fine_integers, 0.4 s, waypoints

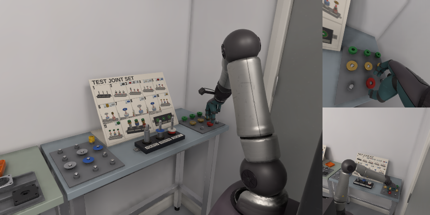R 415 -396 35, 0 0 -100, 70 -71 0, 45, tips 15 17 125, 23 76 126, 6 77 125, -10 40 66, -22 39 60. Base. Camera -28 547 428, 61 -73 -32, -76 -64 3
41499,-39637,3481,-29064,-11900,-10,4499,1496,1673,12464,2343,7645,12571,621,7701,12535,-1011,4005,6630,-2161,3895,6006,0,0,0

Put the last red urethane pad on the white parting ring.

41491,-39648,1337,-29023,-12102,-96,4473,1495,1688,12465,2342,7654,12569,620,7684,12460,-1019,3996,6577,-2159,3881,5945,-1,-26,0
